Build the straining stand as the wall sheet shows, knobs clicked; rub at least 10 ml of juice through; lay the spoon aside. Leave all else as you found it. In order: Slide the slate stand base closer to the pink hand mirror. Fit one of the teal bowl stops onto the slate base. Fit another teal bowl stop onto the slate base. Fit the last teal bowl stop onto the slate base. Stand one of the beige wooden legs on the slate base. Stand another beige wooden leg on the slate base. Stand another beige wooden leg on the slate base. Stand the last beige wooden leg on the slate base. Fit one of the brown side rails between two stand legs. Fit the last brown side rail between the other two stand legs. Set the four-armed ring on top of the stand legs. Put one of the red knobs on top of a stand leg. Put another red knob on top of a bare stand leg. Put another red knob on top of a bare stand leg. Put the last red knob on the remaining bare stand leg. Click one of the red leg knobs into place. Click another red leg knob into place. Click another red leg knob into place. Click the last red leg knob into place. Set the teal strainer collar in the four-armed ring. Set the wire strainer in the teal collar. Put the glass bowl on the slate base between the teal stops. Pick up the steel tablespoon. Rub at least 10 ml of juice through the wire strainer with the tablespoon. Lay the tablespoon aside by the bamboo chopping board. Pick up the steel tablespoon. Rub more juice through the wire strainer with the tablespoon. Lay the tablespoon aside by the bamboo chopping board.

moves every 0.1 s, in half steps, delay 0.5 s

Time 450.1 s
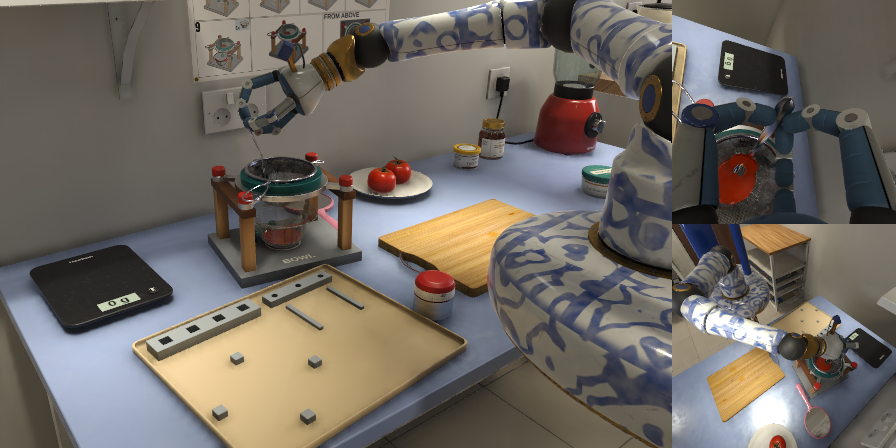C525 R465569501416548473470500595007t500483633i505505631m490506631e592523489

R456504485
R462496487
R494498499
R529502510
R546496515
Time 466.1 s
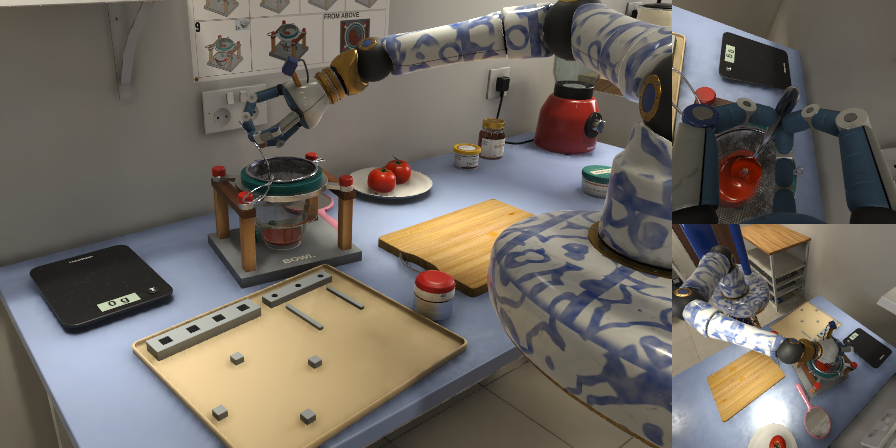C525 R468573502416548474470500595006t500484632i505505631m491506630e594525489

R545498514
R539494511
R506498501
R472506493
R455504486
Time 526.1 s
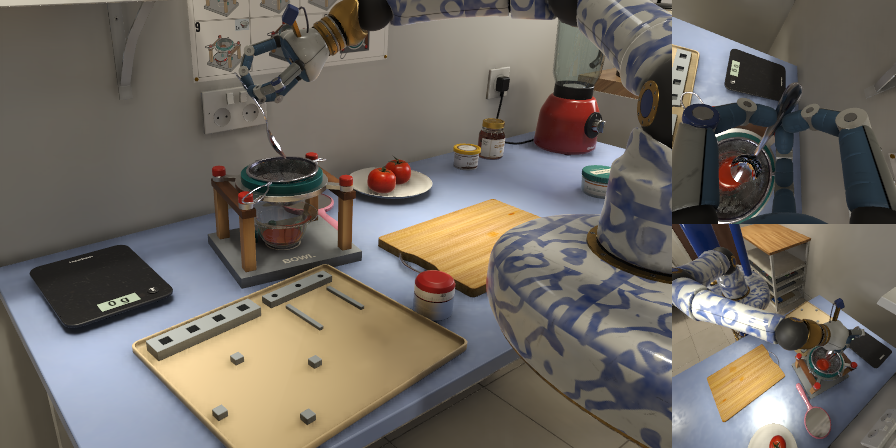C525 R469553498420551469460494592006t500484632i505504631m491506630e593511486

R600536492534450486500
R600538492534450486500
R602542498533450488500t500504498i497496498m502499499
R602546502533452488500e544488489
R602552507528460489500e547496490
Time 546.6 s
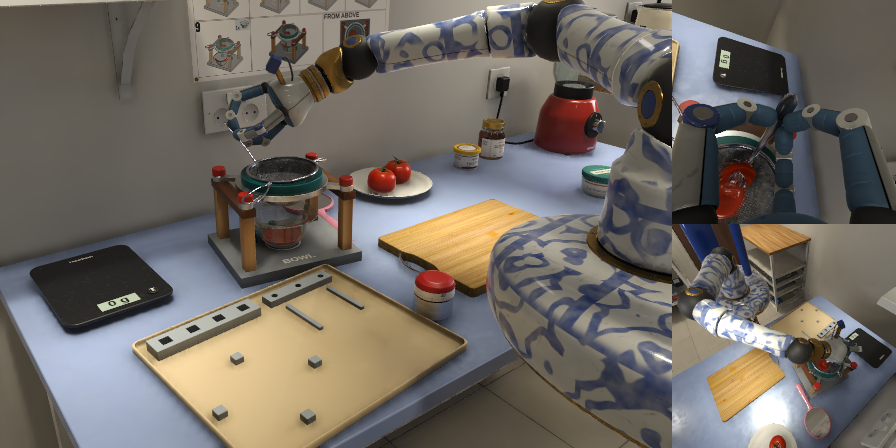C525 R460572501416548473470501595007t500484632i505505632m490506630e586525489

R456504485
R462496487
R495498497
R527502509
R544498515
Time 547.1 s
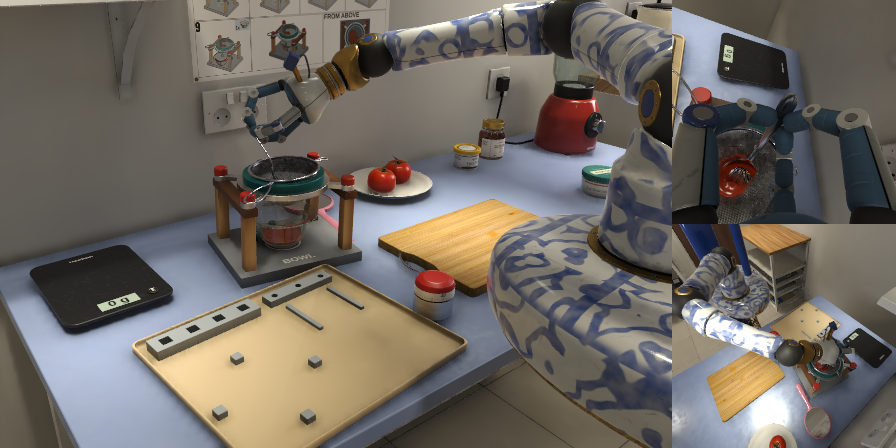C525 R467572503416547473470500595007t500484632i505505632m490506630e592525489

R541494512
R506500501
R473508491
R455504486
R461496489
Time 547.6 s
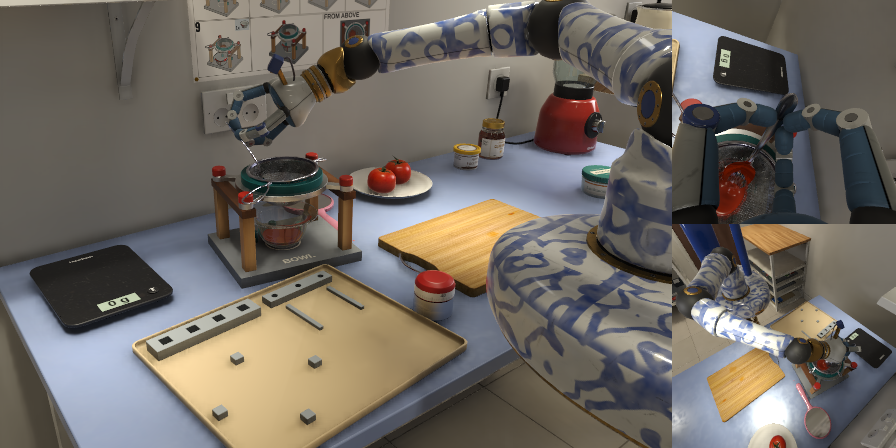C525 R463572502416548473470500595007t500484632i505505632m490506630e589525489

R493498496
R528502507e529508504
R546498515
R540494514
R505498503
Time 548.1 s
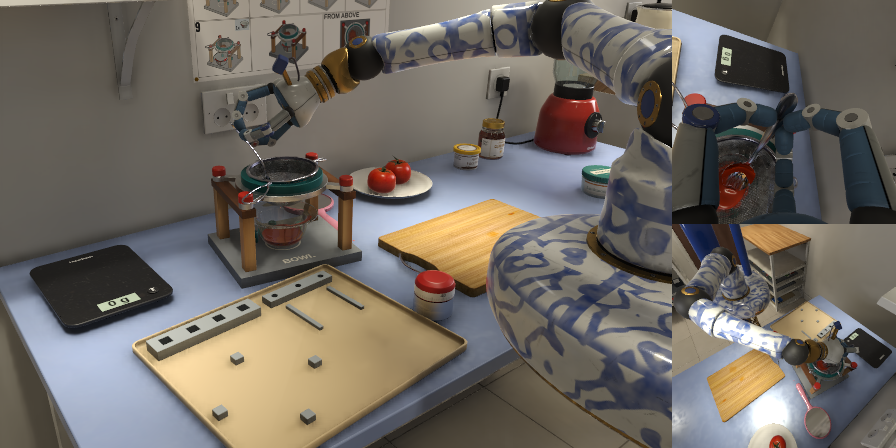C525 R462573502416548473470501595007t500484632i505505632m490506630e588525489

R471508490
R455504486
R461496489
R495498497
R528502507
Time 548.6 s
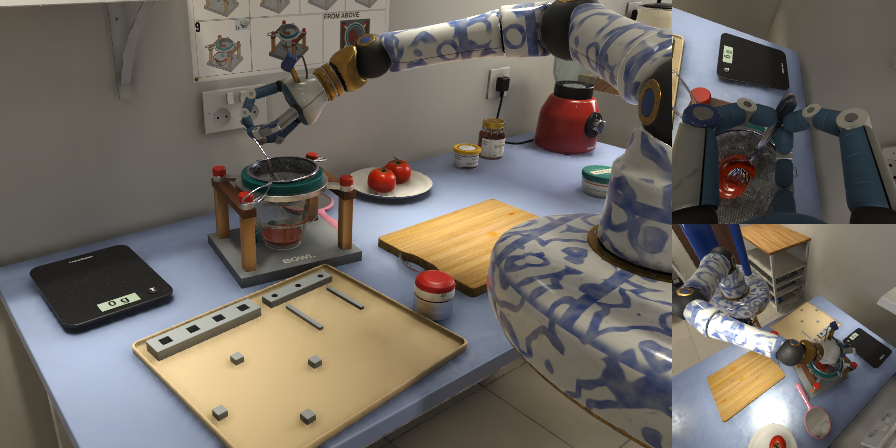C525 R467572503416547473470500595007t500484632i505505632m490506631e593525489

R545496514
R541494512
R508500502
R472508493
R454504485
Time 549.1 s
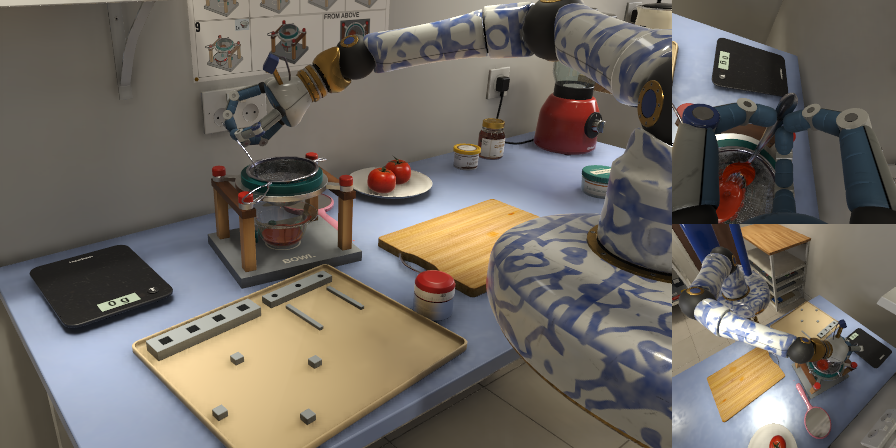C525 R460573501416548473470500595007t500484632i505505632m490506630e587525489

R460496486
R495498497
R529502510
R545498514
R541494512
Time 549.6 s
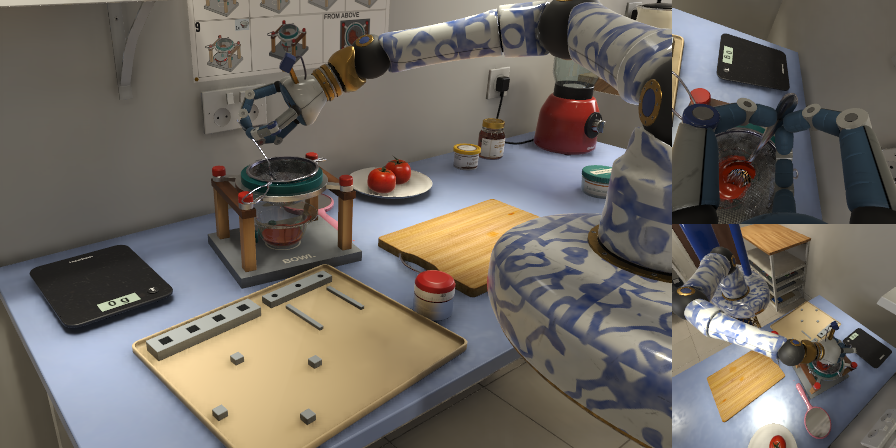C525 R465573502416548473470501595007t500484632i505505632m490506630e590525489

R507498504
R472508493
R454504485e463510497
R460496486
R495498497
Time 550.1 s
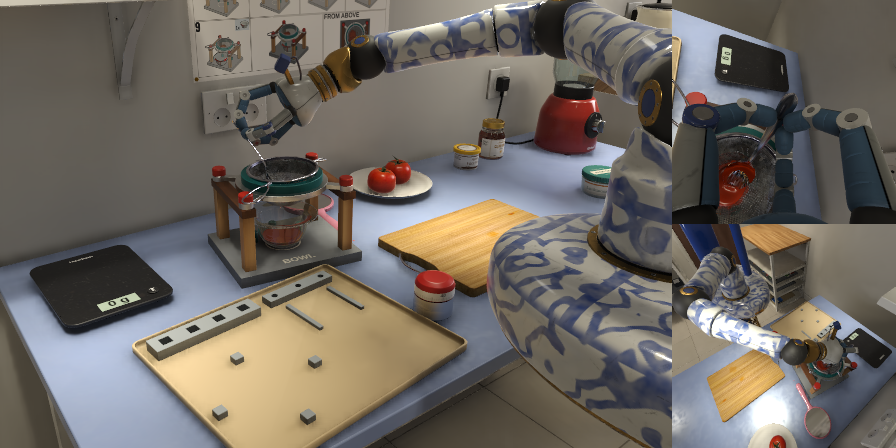C525 R465572503416548473470500595007t500484632i505505632m490506630e591524489

R529502508
R545498514
R538494513
R505498503
R477508493
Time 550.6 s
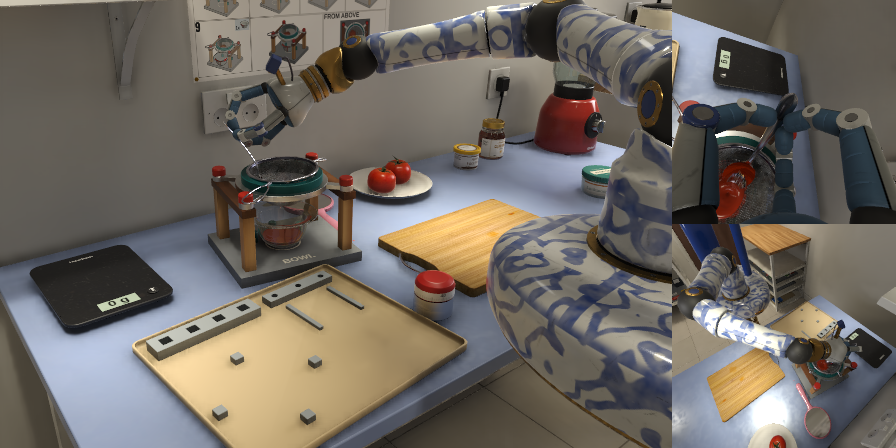C525 R460572501416548473470501595007t500484632i505505632m490506630e586525489

R475508492
hold
hold
hold
hold
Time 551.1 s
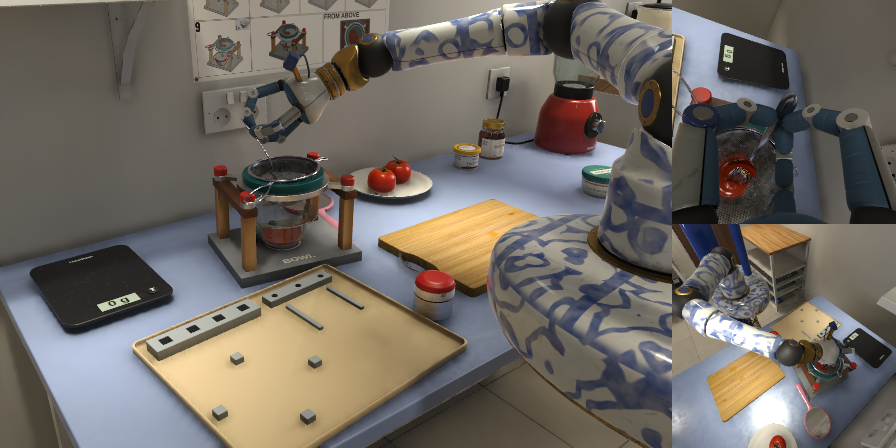C525 R467572503416547473470500595007t500484632i505505632m490506631e592525489

hold
hold
hold
hold
hold
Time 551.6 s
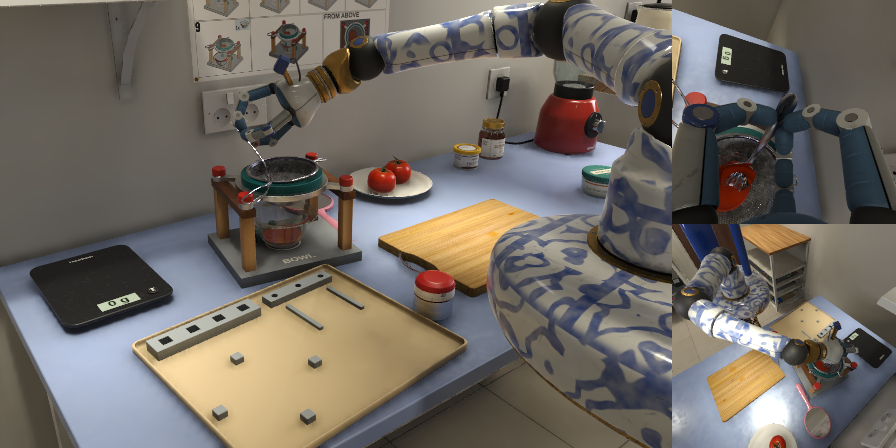C525 R464573502416548473470501595007t500484632i505505632m490506630e590525489

R520494505
R531492509
R507498504
R472508493
R455506486
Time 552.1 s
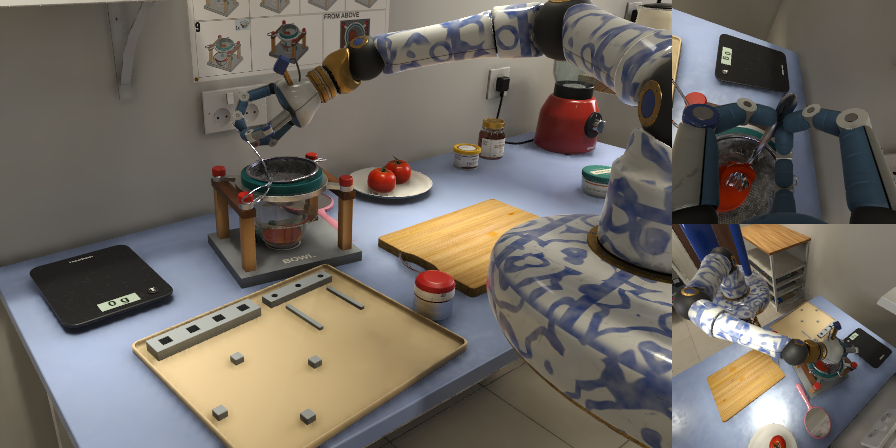C525 R464573502416548473470500595007t500484632i505505632m490506630e590525489

R462498487
R495498497
R529502508
R546498515
R538494513
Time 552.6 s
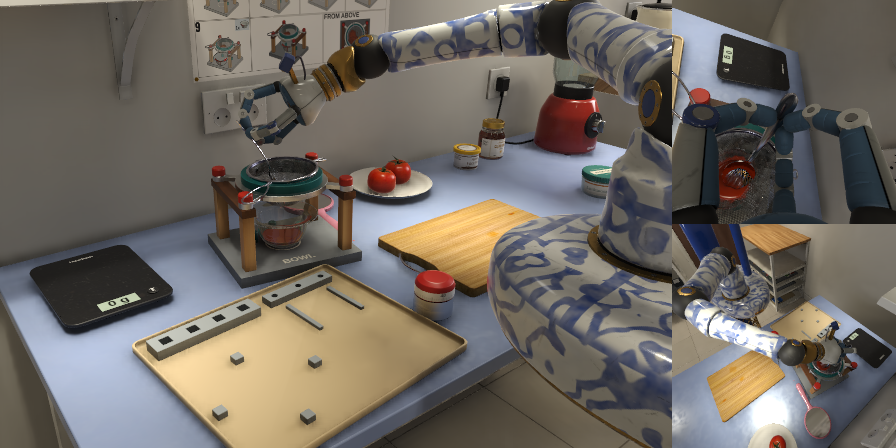C525 R464573502416548473469501595007t500484632i505505632m490506630e590525489

R505498503
R473506491
R455504486e463508497
R460498486e468508497
R493500496
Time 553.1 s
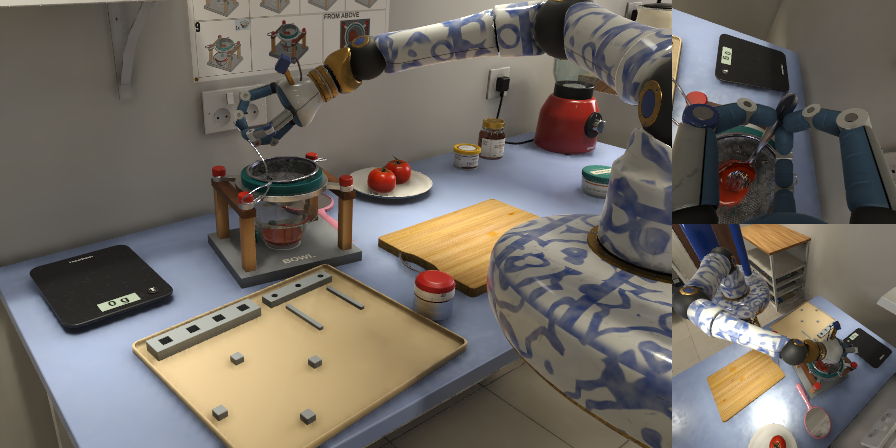C525 R466572503416548473470500595007t500484632i505505632m490506630e591524489

R527502509
R545496514
R541492512
R507500504
R472508493
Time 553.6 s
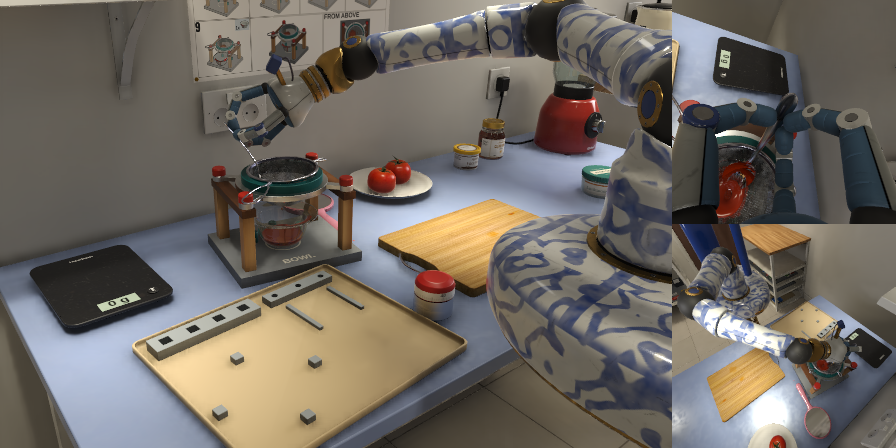C525 R460573501416548473470501595007t500484632i505505632m490506630e586525489

R455504486
R460496486
R493498496
R529502508
R546498515
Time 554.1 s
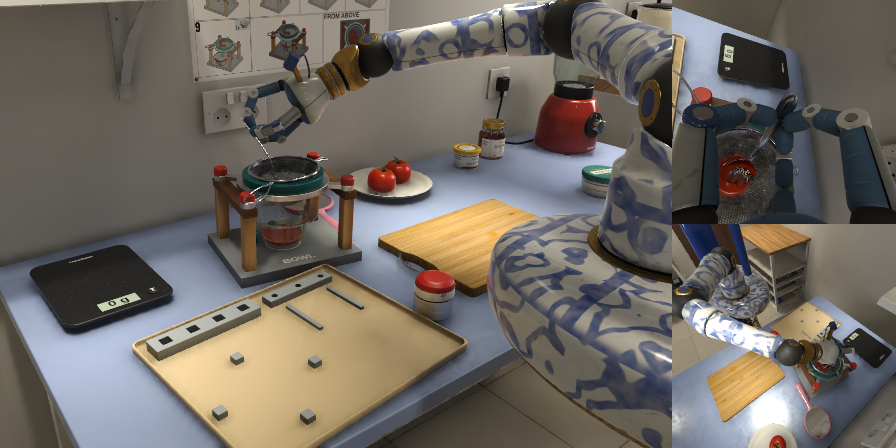C525 R467572503416547473470500595007t500484632i505505632m490506631e592525489

R540494514
R505500503
R471508490
R455504486
R462496487
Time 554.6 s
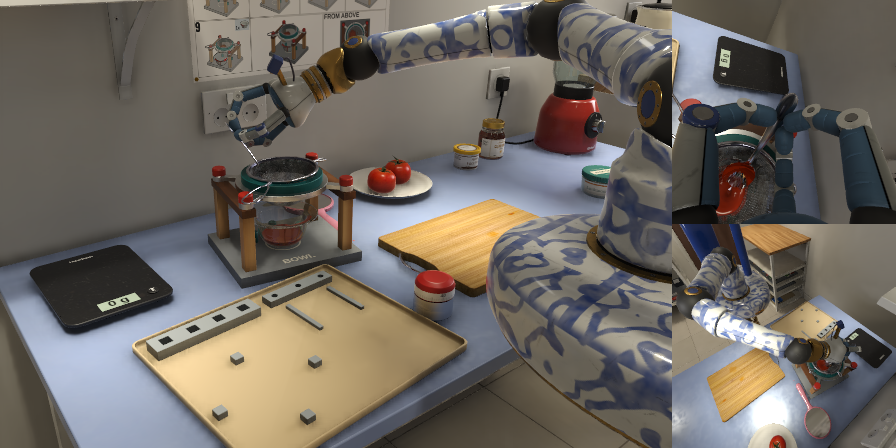C525 R463573502416548473470500595007t500484632i505505632m490506630e589525489

R495498497
R529502510
R545498514
R539494511e537502503
R506500501
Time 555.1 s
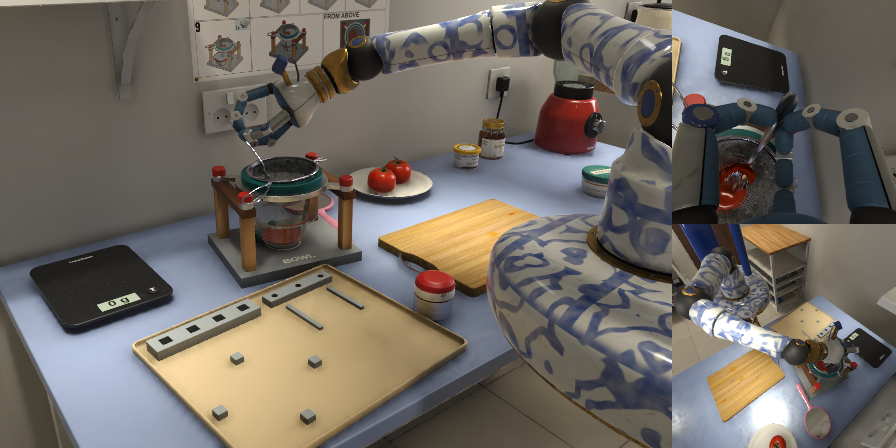C525 R462573502416548473470501595007t500484632i505505632m490506630e588525489

R472508493
R455504486
R460496486
R495498497
R529502510
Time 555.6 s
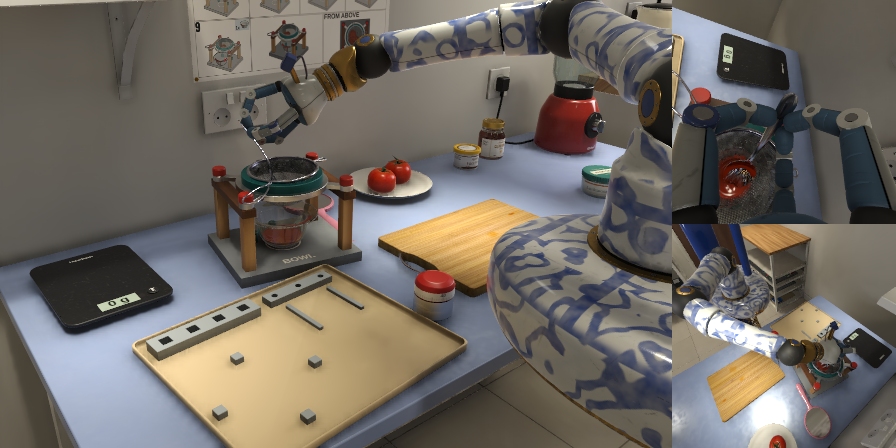C525 R467572503416547473470500595007t500484632i505505632m490506631e593524489

R545498514
R539494511
R507498504
R472506493
R455506486
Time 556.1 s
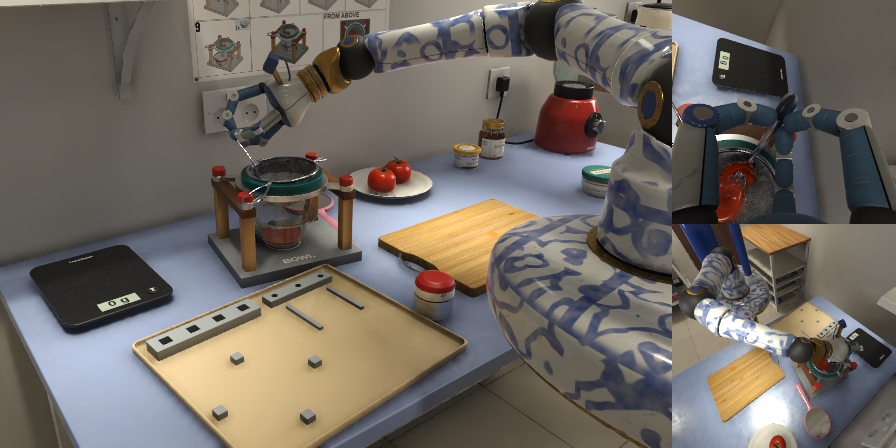C525 R460573501416548473470500595007t500484632i505505632m490506630e587525489

R460498486
R495498497
R529502508
R545498514
R538494513
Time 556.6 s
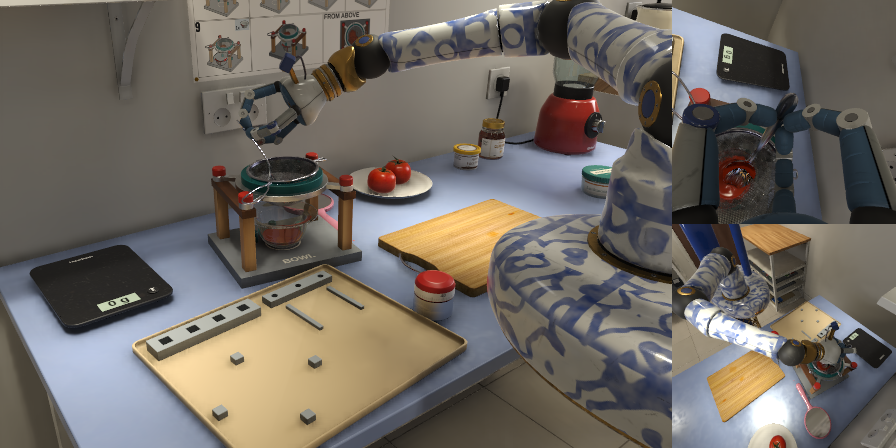C525 R465573502416548473470501595007t500484632i505505632m490506630e590525489

R505498503e506504501
R473506491e478512500
R455504486
R460498486
R495498497
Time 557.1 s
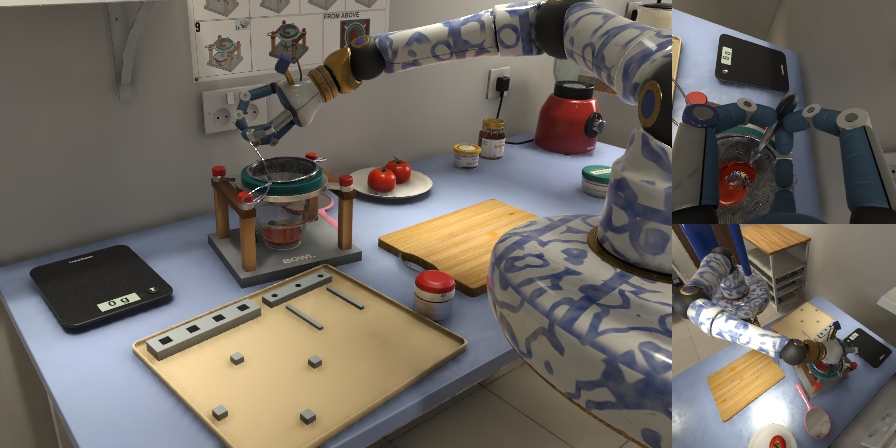C525 R465572503416548473470500595007t500484632i505505632m490506630e591524489

R529500510
R545498514
R539494511
R507498504
R477508493
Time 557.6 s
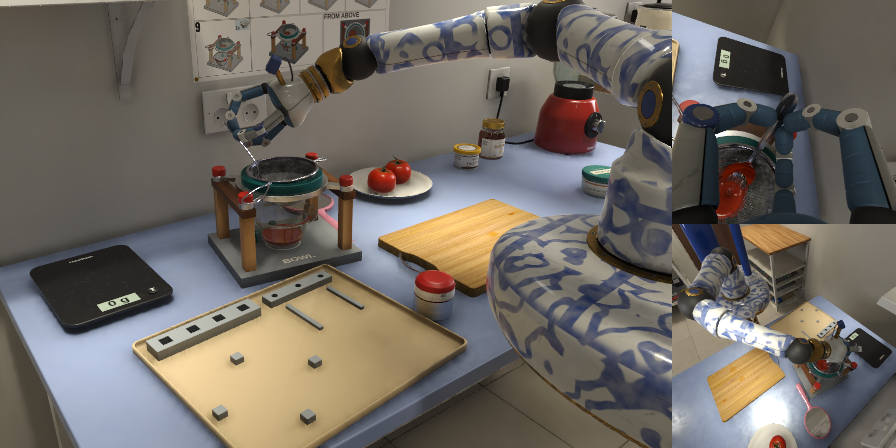C525 R460573501416548473469501595007t500484632i505505632m490506630e586525489

R475508492
R490502497
hold
hold
hold
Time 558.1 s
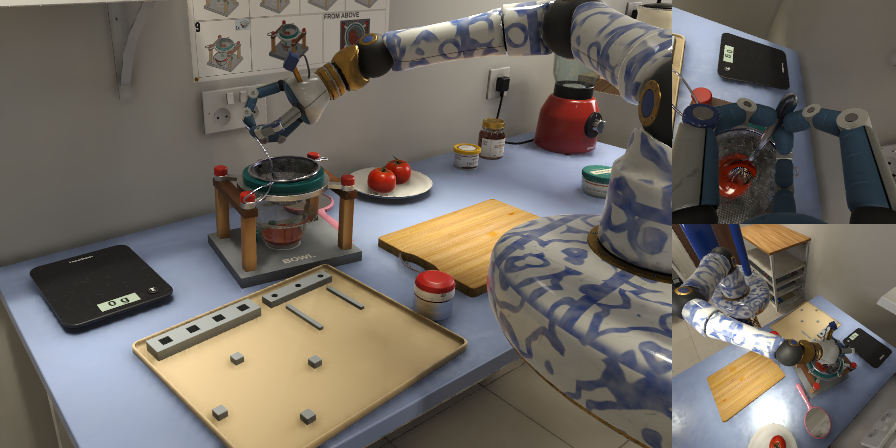C525 R467572503416547473470500595008t500484632i505505632m490506631e592525489

hold
R521496506
R535494511
R511498505
R472508493
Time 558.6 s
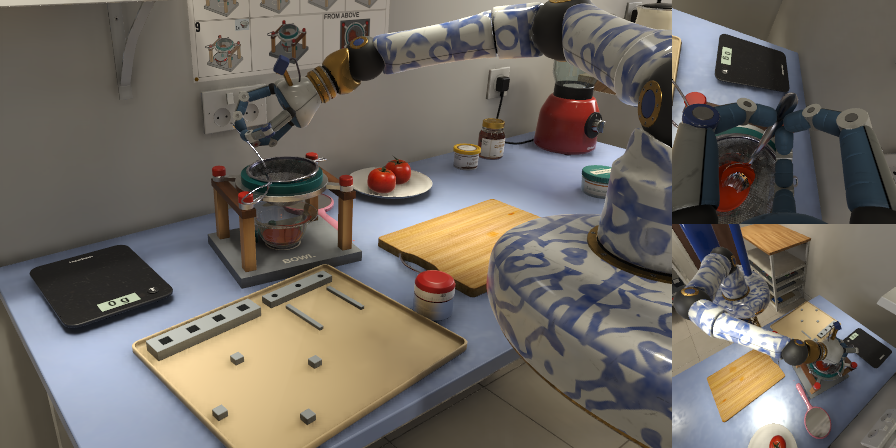C525 R464573502416548473470501595007t500484632i505505632m490506630e589525489

R455506486
R462498487
R495498497
R528502507
R545498514
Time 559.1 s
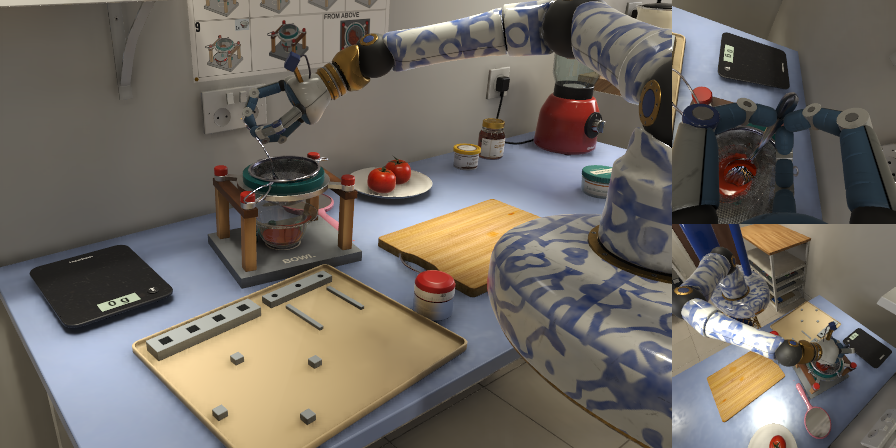C525 R467572503416547473470500595008t500484632i506505632m490506631e592524489

R540494514e537502503
R507500504e506504501
R473508491e476506499
R455506486e463506497
R459498488e466504496
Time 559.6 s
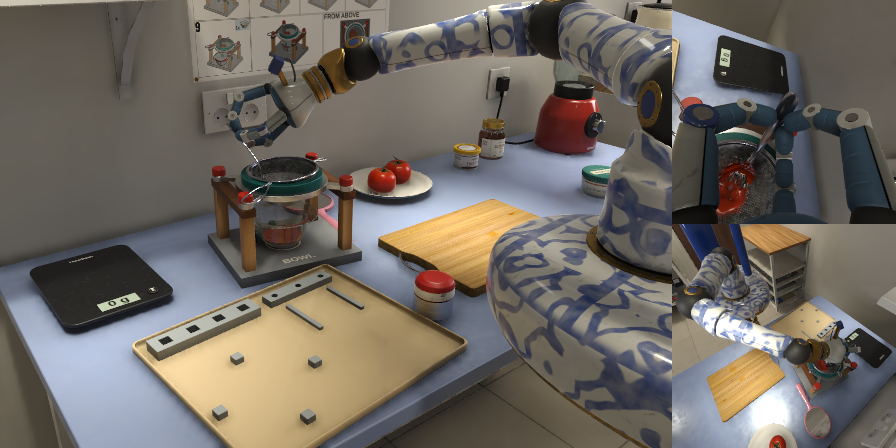C525 R463573502416548473470500595008t500484632i506506632m490506630e589525489

R493498496
R528500507
R546496515
R540494514
R505500503
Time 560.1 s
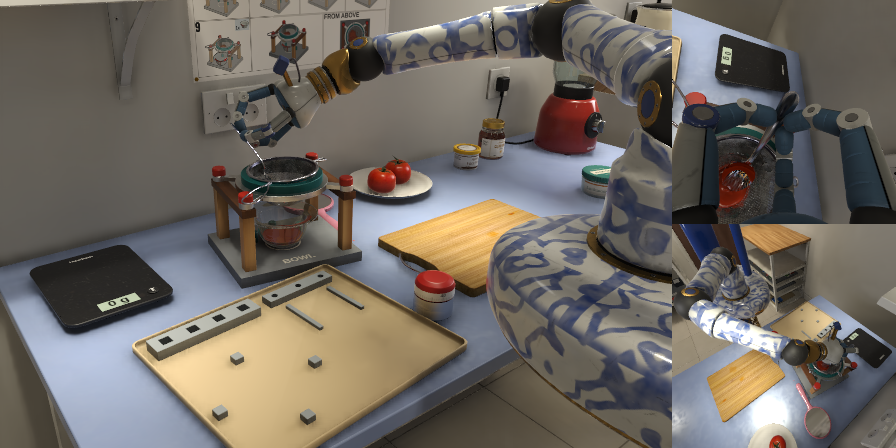C525 R462573502416548473470501595008t500484632i505506632m490506630e588525489

R473508491
R455506486
R460498486
R493498496
R529502508
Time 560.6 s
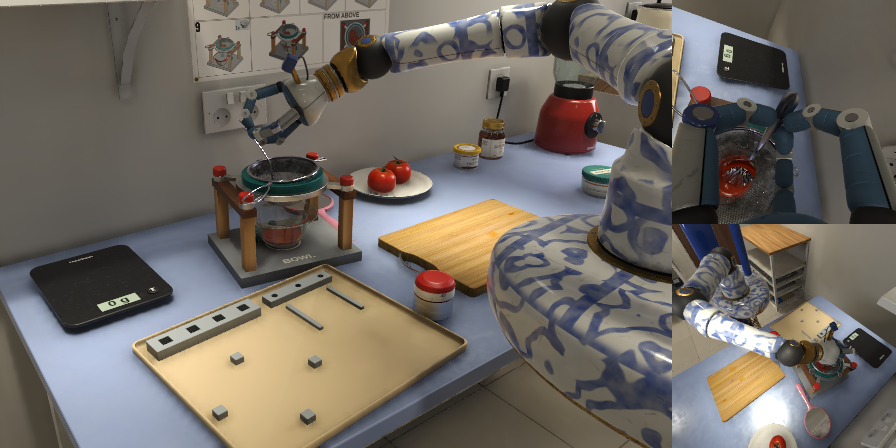C525 R468572503416548473470500595008t500484632i505505632m490506630e593525489

R546498515
R540494514
R505500503
R473508491
R455504486
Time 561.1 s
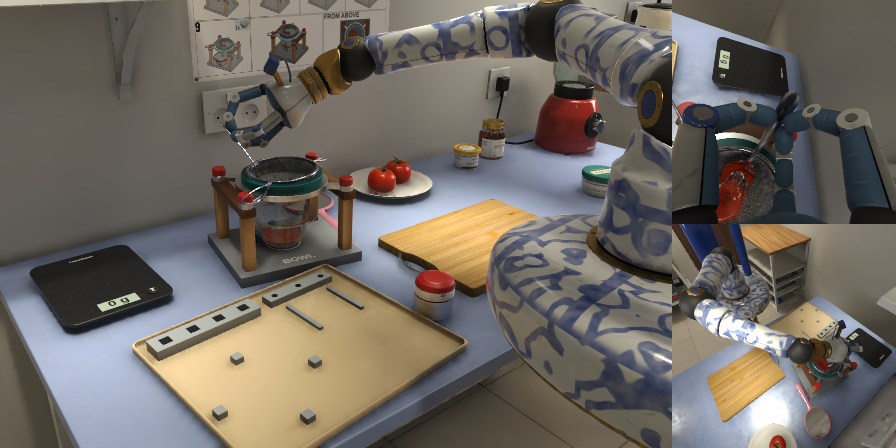C525 R461573501416548473470501595007t500484632i505505632m490506630e587525489

R460496486
R493498496
R529502510
R546498515e545508505
R541494512e537500503
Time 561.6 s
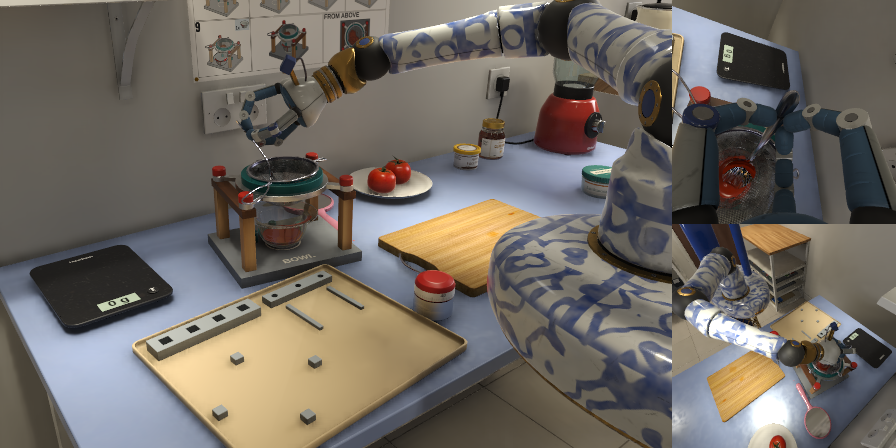C525 R465573503416548473470500595007t500484632i505505632m490506630e590525489

R505500503e504500500
R471508492e474504498
R455504486e463506497
R462496487
R493498496
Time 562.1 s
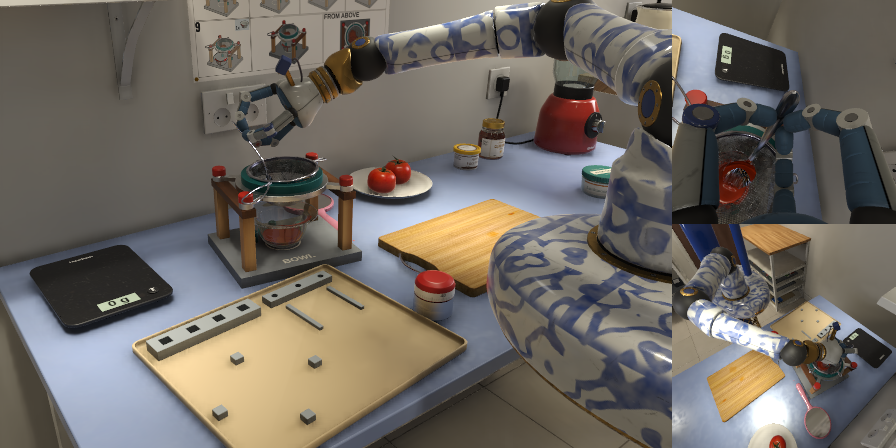C525 R466573503416548473470500595007t500484632i505505632m490506630e591525489

R527502509
R546498515
R541494512
R506498501
R471508492t500504498i496496497m501499499
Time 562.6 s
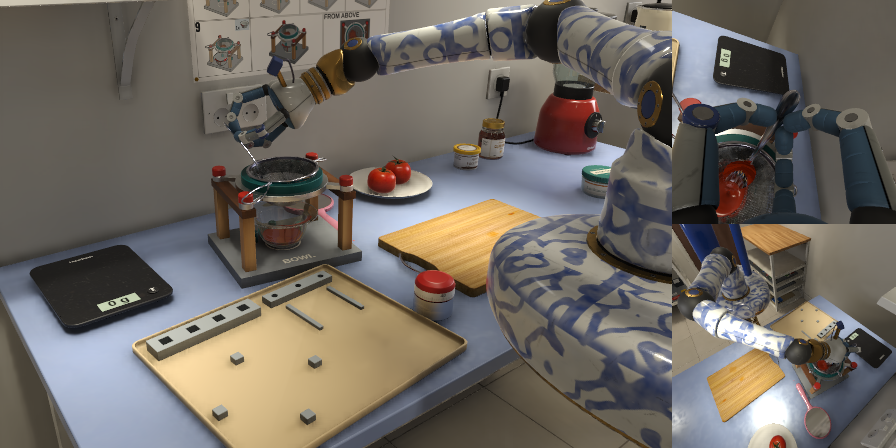C525 R460573501416548473469501595007t500484632i505505632m490506630e587526489

R455504486
R462496487
R495498497
R529502510
R545498514
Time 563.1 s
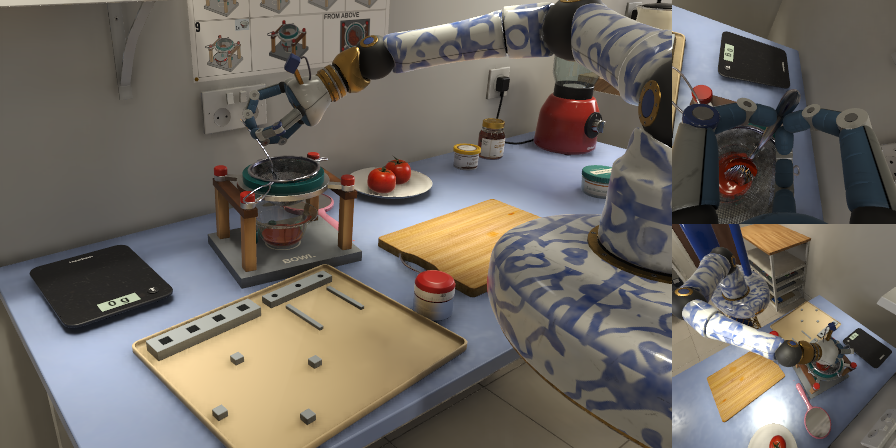C525 R467573503416548473470500595007t500484632i505505632m490506630e593525489

R541494512
R505500503
R471508492
R455504486
R462498487
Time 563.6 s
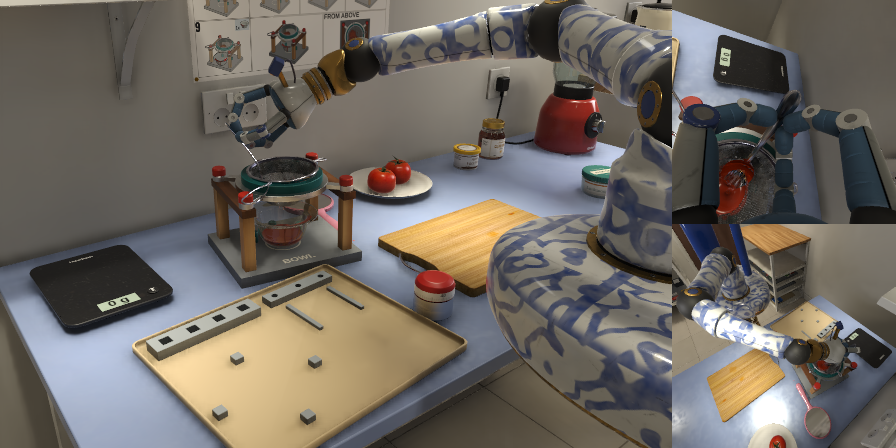C525 R463573502416548473470500595007t500484632i504506632m490506630e589525489

R495498497
R528502507
R545498514
R540494514e537502503
R508500502e508508502
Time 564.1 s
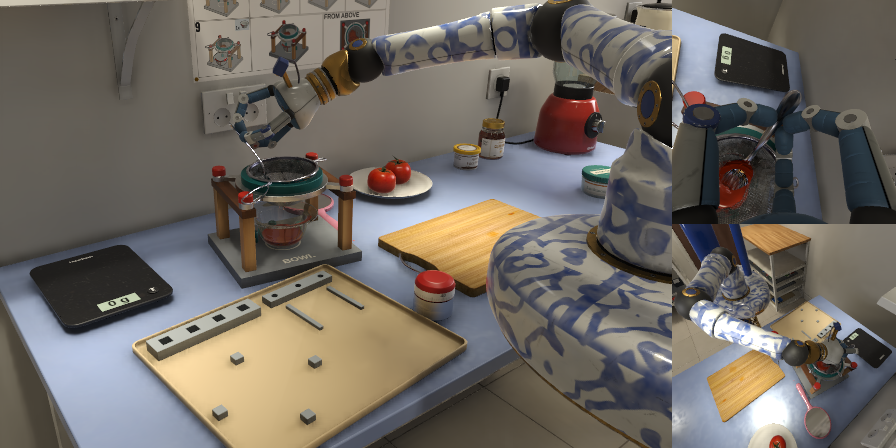C525 R462574502416548473469501595007t500484632i504506632m490506630e588525489

R475508492
R475506492
R490502497
hold
hold
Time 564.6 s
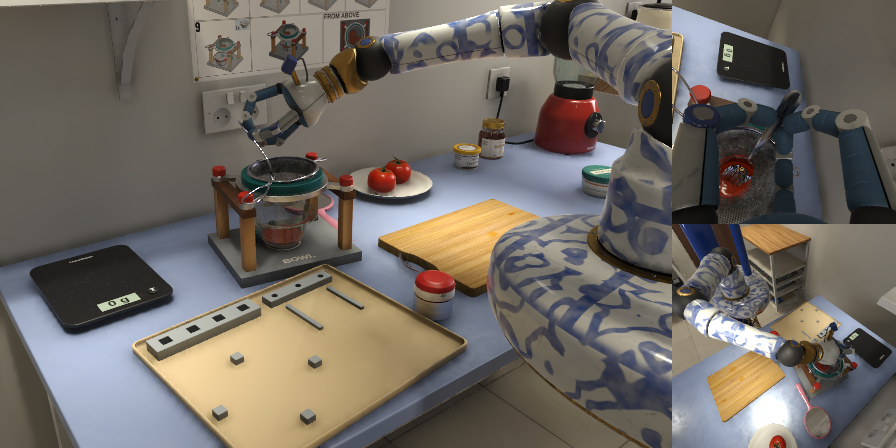C525 R467573503416547473470500595007t500484632i504506632m490506630e593525489

hold
hold
hold
R520494505
R533492510
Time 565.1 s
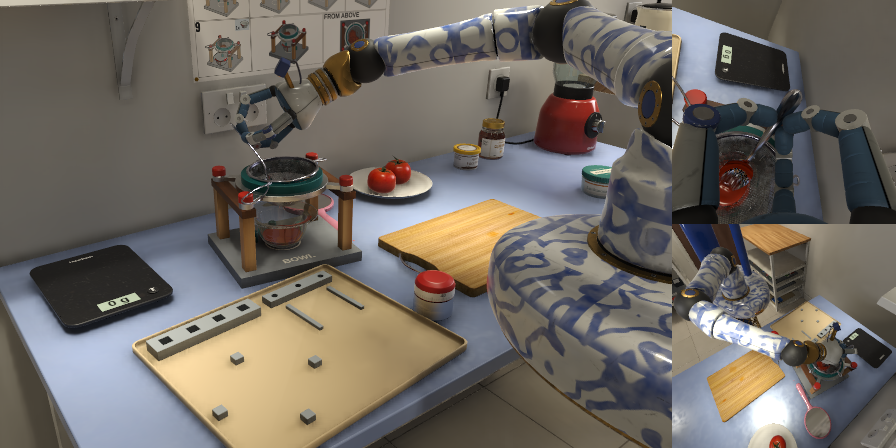C525 R464574502416548473470501595007t500484632i504506632m490506630e590526489

R510498503
R473508491
R454504485
R459496488
R495498497
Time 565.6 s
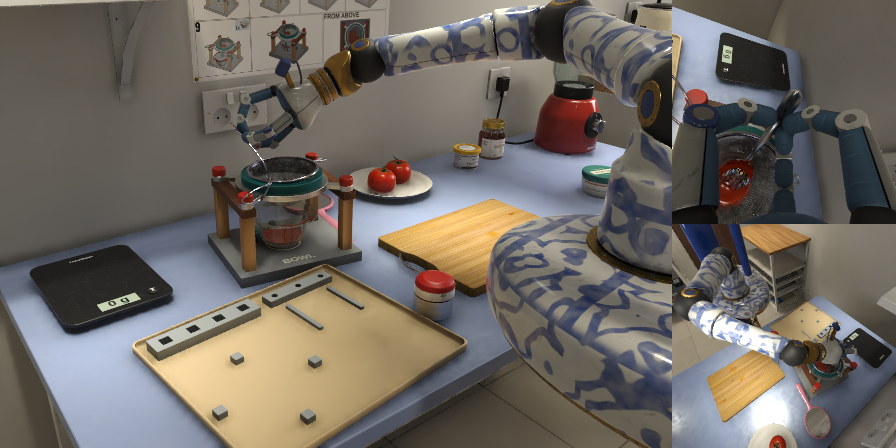C525 R465574503416548473470500595007t500484632i504506631m490506630e591526489

R529504508
R546498515
R540494514
R505500503
R471508490
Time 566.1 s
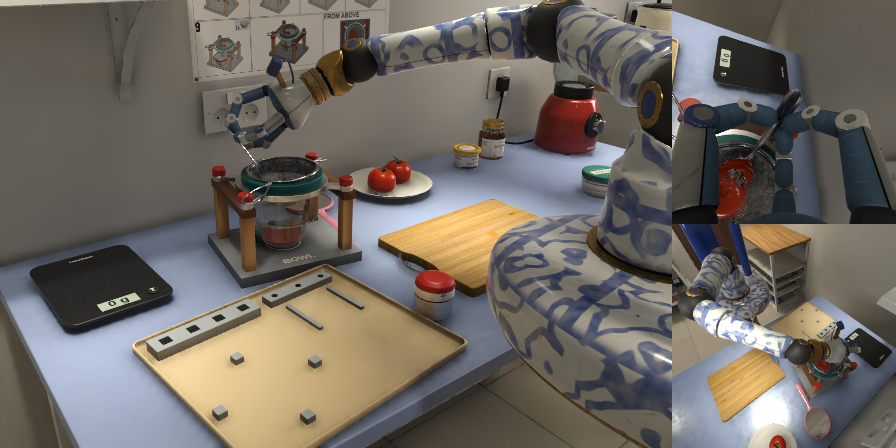C525 R460573501416548473469501595007t500484632i504506631m490506630e586526489

R455504486
R462496487
R495498497
R527502509
R545498514e543504504
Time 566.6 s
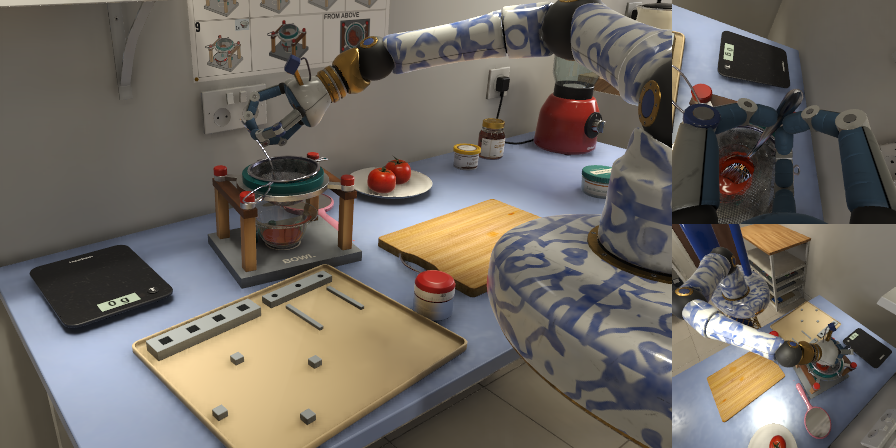C525 R467573503416547473470500595006t500484632i504505631m490506630e592525489

R541494512e541504503
R508498502
R472508493
R455504486
R460496486
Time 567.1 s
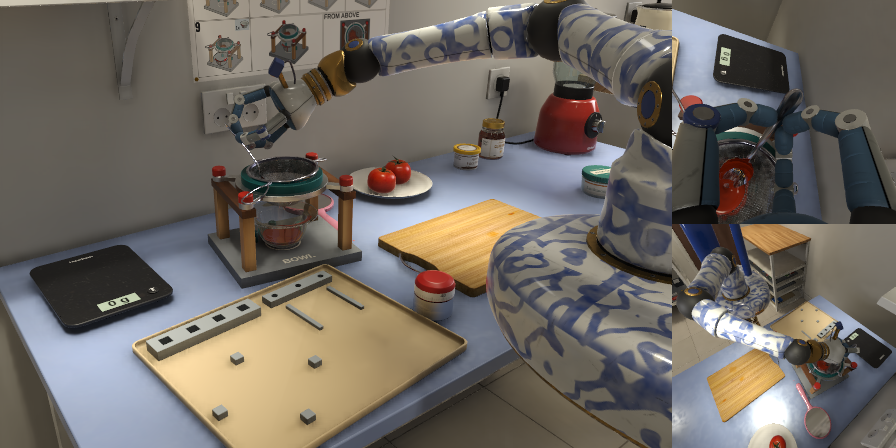C525 R463574502416548473470500595006t500484632i504505631m490506630e589525489

R493498496
R527502509
R545498514
R541494512
R507498504
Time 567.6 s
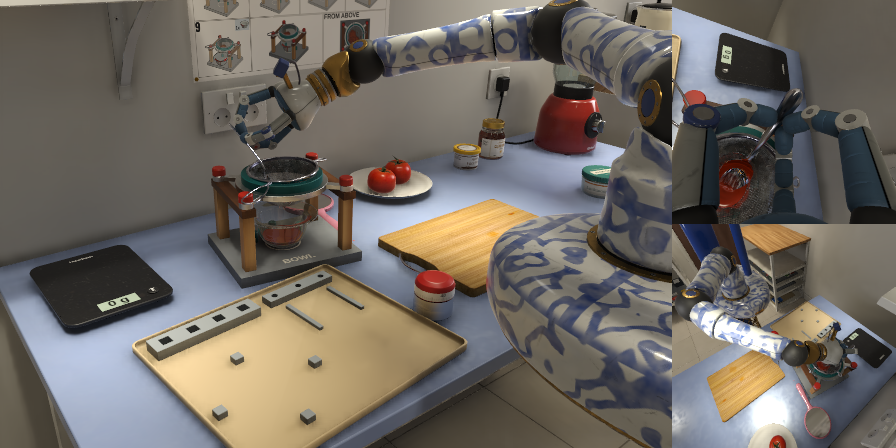C525 R462574502416548473470501595006t500484632i504505631m490506630e588526489

R472506493
R455504486
R460498486
R495498497
R529502508
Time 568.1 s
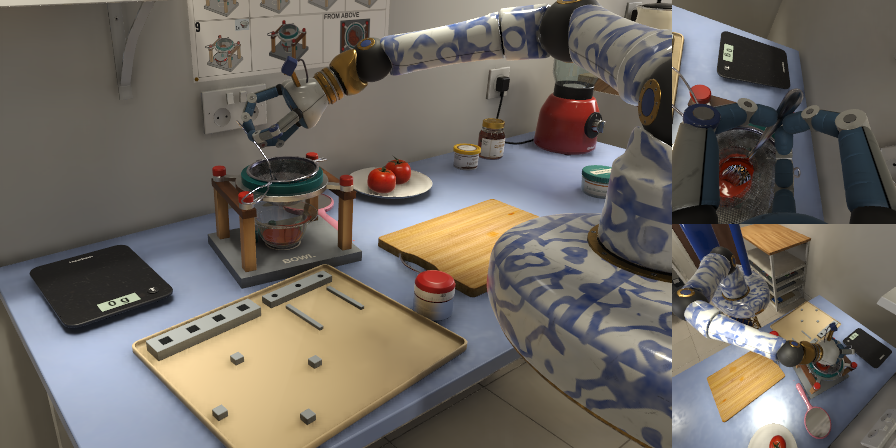C525 R468573503416547473470500595006t500484632i504505631m490506630e593525489

R545498514
R538494513
R505500503
R473508491
R455504486
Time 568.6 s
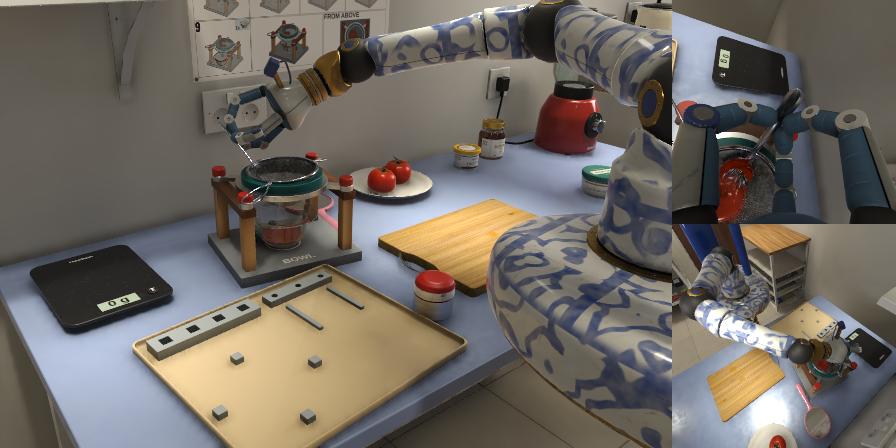C525 R461574501416548473470501595006t500484632i504505631m490506630e587526489

R462496487
R495498497
R529502508e529508504
R545498514
R538494513
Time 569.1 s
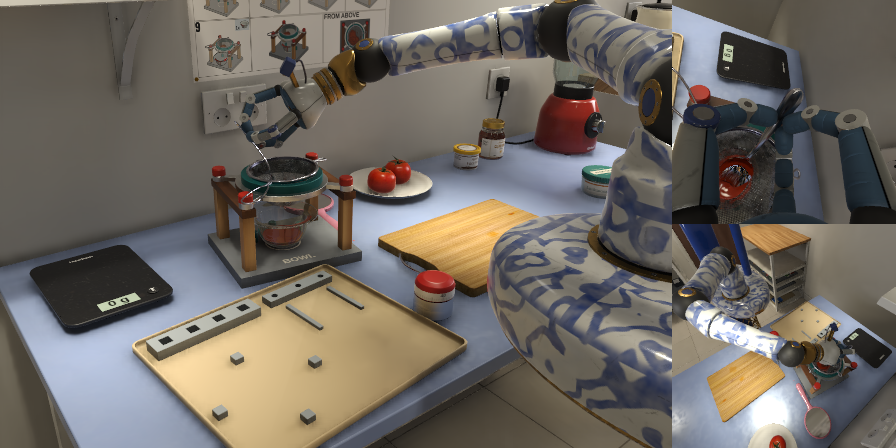C525 R465574503416548473470501595006t500484632i504505631m490506630e590526489

R505498503
R473508491
R455504486
R460496486
R495498497
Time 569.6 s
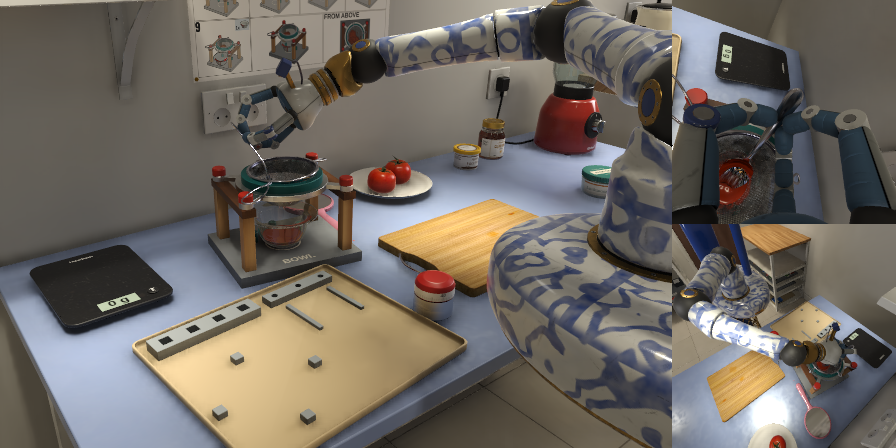C525 R466574503416548473470500595006t500484632i504505631m490506630e591526489

R529502508
R545498514
R538494513
R505498503
R473506491
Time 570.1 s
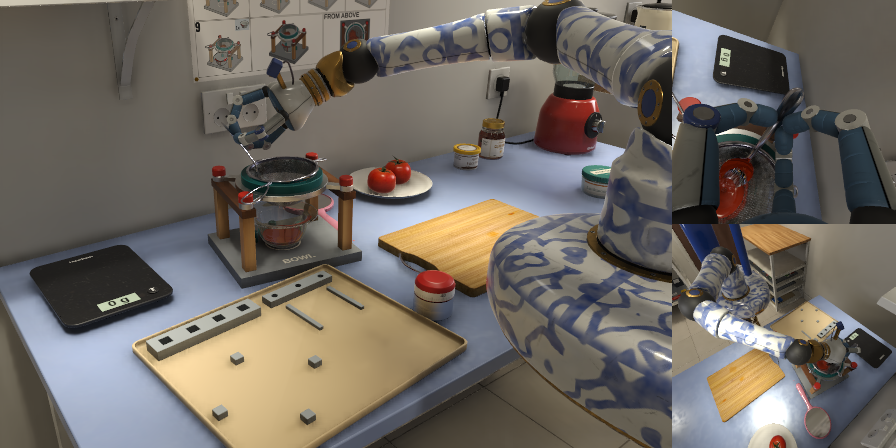C525 R460574501416548473469501595006t500484632i503505631m490506630e586526489

R455504486
R462498487
R495500497
R529502508
R545498514
